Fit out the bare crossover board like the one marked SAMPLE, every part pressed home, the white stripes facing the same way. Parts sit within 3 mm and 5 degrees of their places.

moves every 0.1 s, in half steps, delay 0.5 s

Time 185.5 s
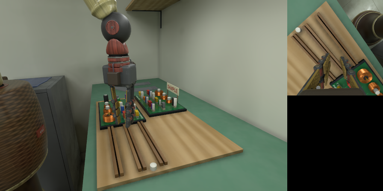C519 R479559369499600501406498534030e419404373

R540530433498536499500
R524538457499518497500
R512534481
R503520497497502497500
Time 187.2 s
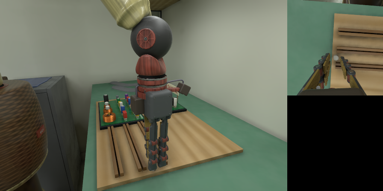C519 R502568333499600501462499593030e434421354

R497518503
R497526503
R499522502501500498470
R497516503
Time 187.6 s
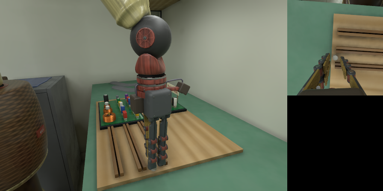C519 R502567334499600501462499592030e434420354

R497506501
R499498502498500499500
hold
R497496501
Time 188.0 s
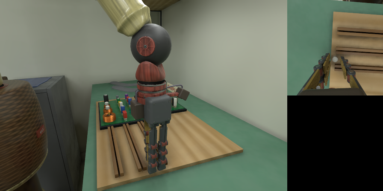C519 R502571334499600501462499592030e435423354

hold
hold
hold
hold
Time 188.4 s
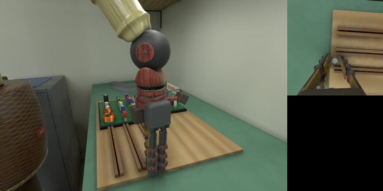C519 R502573334500600500462499593027e436424353

R499492502
R499478502
R497462503
R493444508
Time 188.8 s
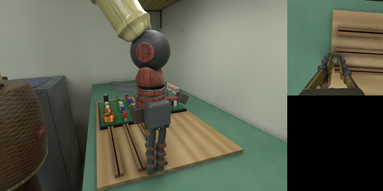C519 R502573334500600500462500592016e436424353

R487434515500498500500
R480434531500496500500
R469444547500494500500
R458462568499488502500
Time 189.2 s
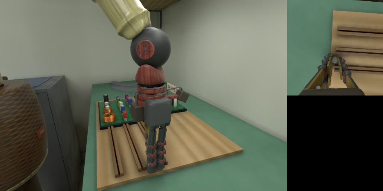C519 R502571334500600500462500593015e436423354

R449472583501484503500
R442486593501480503500
R438492598502480501500
R435496601502478501500
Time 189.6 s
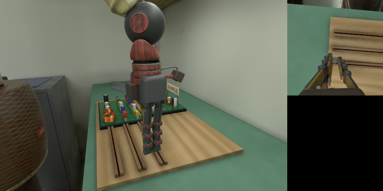C519 R499560338500600500460500592015e430415357

R435496601502478501500
R435496601502478501500
R435498601502480501500
R435498599502480501500
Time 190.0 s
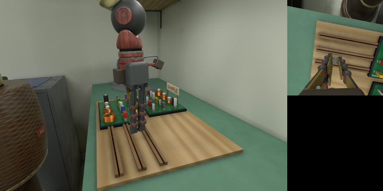C519 R489555355500600500450500587015e423407365

R438500598502480501500
R442504593501484503500
R447508582501490503500
R463510558
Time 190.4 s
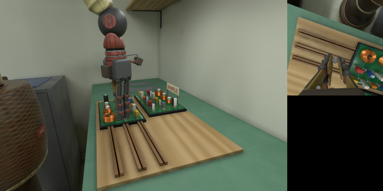C519 R476555375500600500437500578015e415401376

R477512533
R492510512
R497506501
R501502498
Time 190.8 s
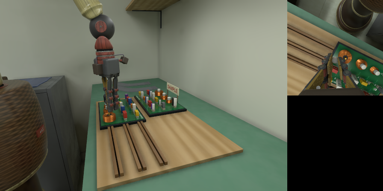C519 R464556394500600499428500570015e409398386

R498500499501500498500
hold
hold
R499496497
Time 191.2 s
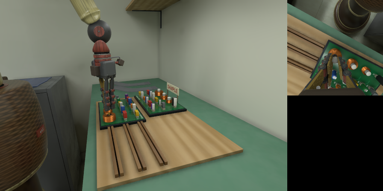C519 R460558401499600500428499569015e408399390

hold
hold
R500498494
hold
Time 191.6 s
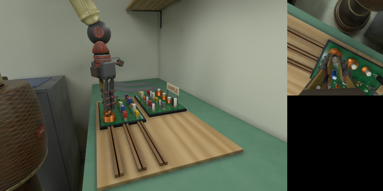C519 R460559401500600500428500569015e409399390

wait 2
R499502497
R499506497
R498508499
R498506499
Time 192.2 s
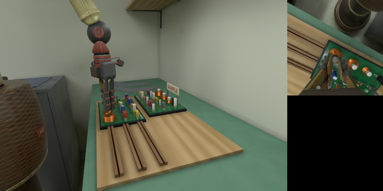C519 R460559400500600500428500569015e409399390

R498506499
R499508497
R499510497
R499512497
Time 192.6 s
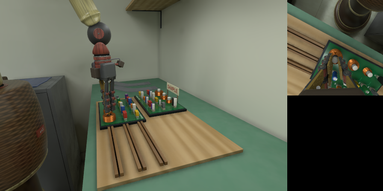C519 R460560400500600500428500569015e409400390

R499514497
R497514497
R497514497
R497518497
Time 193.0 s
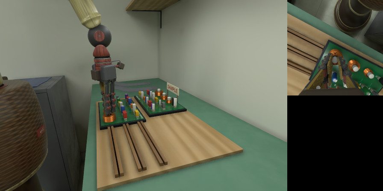C519 R460562400499600500428500569015e411401390

R497520497
hold
hold
R497508497500500500515
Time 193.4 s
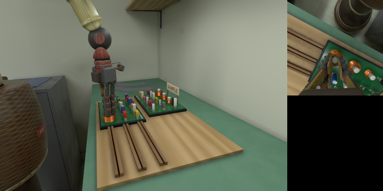C519 R460564401500600500428500569015e412402391

R499500497
R499498497
hold
hold
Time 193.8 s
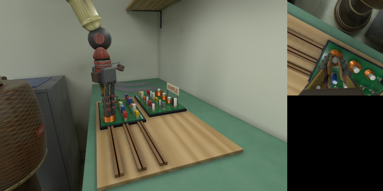C519 R460564401500600500428500569015e413402391

hold
hold
R497494497
R499484497
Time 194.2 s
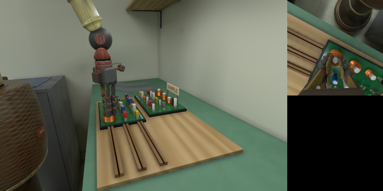C519 R460564401499600500428500569021e413402391

R499466497500500500540
R494438498
R487412496
R471394493
